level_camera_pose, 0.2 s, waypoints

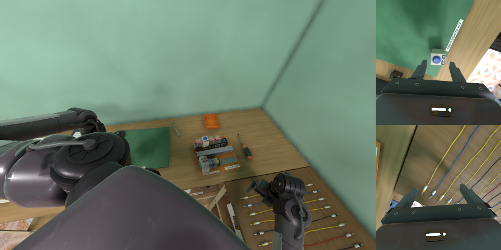R 336 654 127, 0 100 0, 73 0 -68, 110. L -378 602 315, 0 100 0, 39 -1 -92, 57. Base. Head 43 48. Camera 713, 0 75 67, 100 0 0
R584663282500600500573500432110 L406651329500600500539499408057 B500500500 E500500

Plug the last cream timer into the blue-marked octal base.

L406654329
